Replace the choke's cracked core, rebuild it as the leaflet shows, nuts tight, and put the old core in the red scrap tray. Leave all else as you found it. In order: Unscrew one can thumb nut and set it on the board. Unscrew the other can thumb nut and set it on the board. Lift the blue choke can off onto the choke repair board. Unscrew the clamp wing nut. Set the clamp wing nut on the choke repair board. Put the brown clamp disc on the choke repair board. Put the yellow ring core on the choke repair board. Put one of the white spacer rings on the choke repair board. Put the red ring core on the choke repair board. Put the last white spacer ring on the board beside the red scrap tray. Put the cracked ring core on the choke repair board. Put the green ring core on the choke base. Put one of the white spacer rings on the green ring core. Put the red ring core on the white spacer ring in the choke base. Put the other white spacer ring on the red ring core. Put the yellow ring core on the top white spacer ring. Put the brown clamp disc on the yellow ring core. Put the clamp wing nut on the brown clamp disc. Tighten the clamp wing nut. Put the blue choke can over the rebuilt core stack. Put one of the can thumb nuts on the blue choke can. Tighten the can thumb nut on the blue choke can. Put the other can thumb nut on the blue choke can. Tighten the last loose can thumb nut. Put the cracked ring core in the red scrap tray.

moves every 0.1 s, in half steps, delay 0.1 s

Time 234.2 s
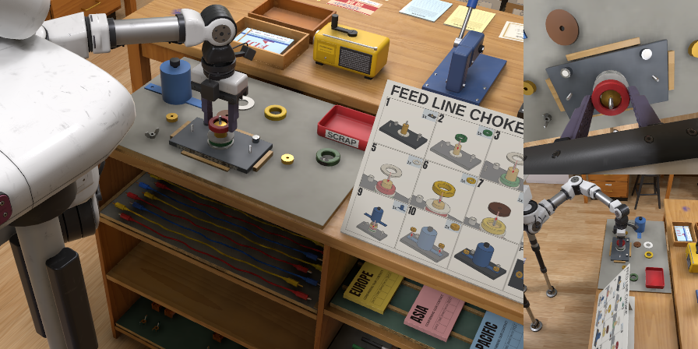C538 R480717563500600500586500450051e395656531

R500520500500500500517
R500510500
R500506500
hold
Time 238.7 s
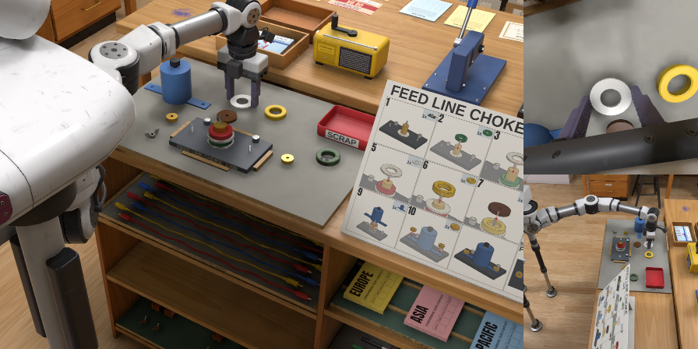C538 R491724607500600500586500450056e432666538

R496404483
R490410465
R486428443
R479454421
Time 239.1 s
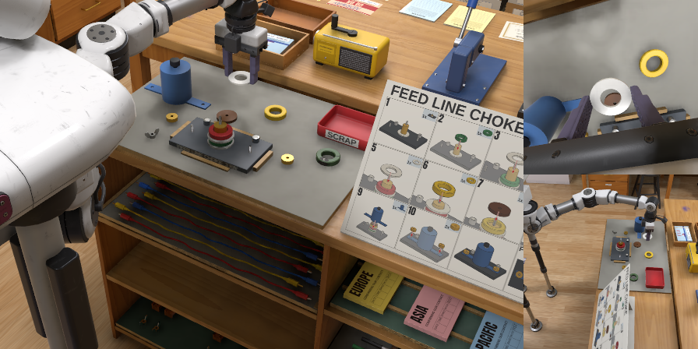C538 R490707600500600500586500450056e425656537

R475474404
R473490394
R473498394
R474506395
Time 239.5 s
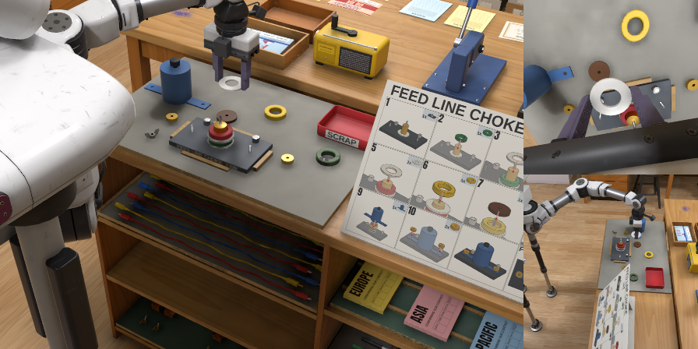C538 R484703580500600501586501450056e407651533

R476512402
R480524422498500499500
R486536446e466518494
R495542472
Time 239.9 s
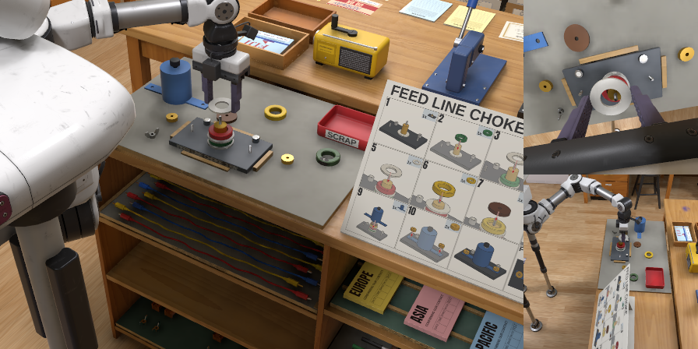C538 R480708564500600501586500450056e396651530

R501538490
R501524498
hold
hold
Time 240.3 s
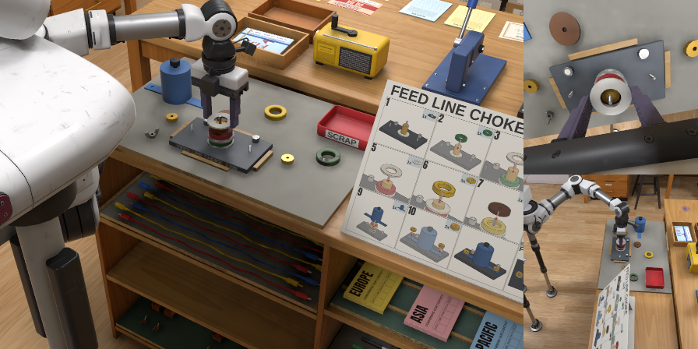C538 R480713563500600500586500450056e395654531

hold
R499502502
R500504500
R500508500
R500510500
R500510500
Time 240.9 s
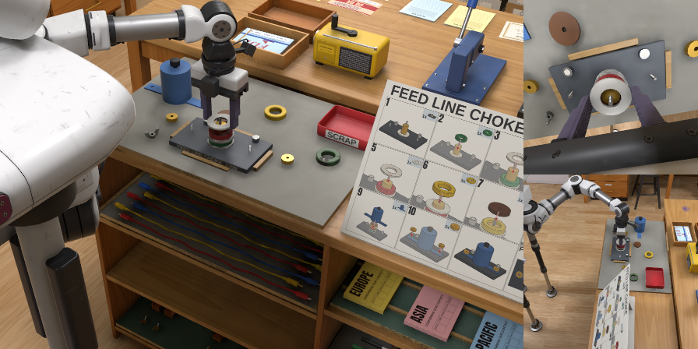C538 R480714563500600500586500450056e395654531

R500508500
R500506500
hold
hold
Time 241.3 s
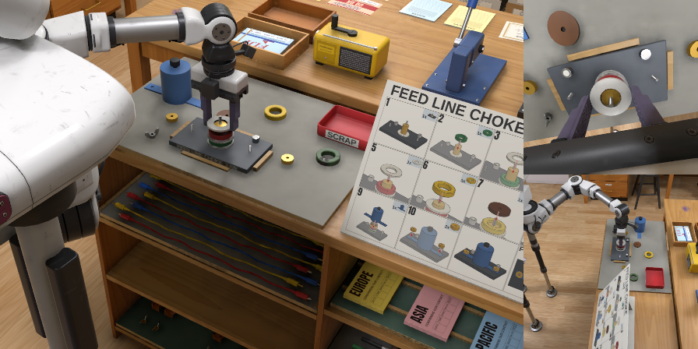C538 R480715563500600500586500450056e395655531

hold
R500510500
R500516500500500500517
R500516500
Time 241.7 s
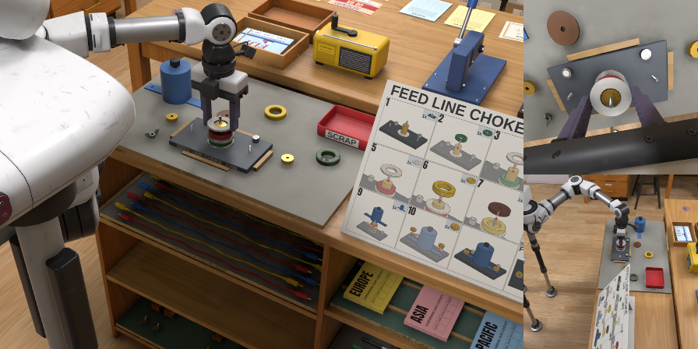C538 R480715563500600500586500450057e395655531

R500514500
hold
hold
hold
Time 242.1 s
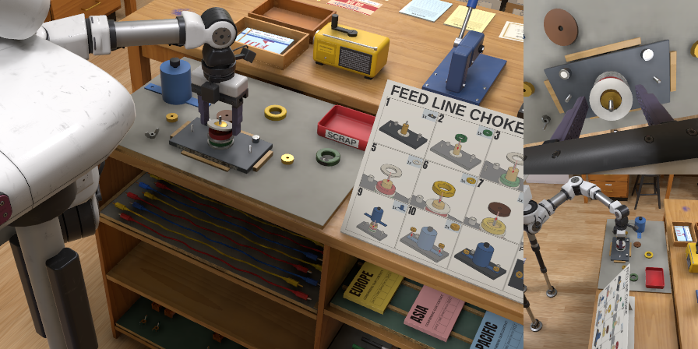C538 R480718563500600500586500450073e395656531

hold
hold
hold
hold
R502472501500500500494
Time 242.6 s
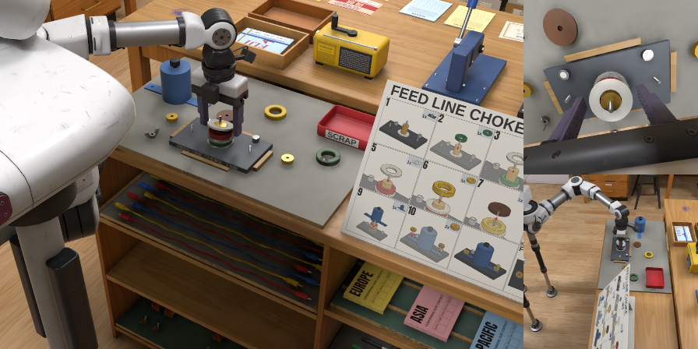C538 R480717563500600500586500450073e395656531

R506448505
R518438519
R534450537
R554466557
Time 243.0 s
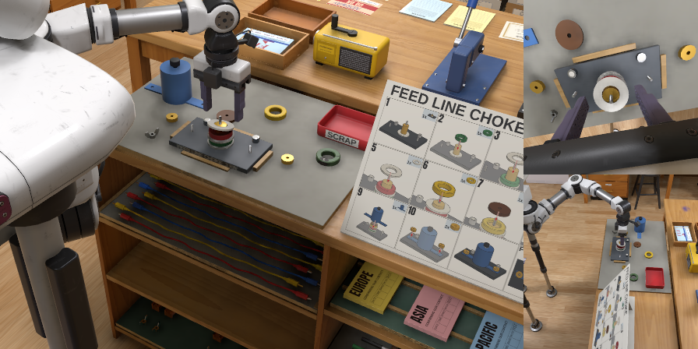C538 R484707566500600500586500450067e400651531

R569480570
R577494580
R578502581
R575516578
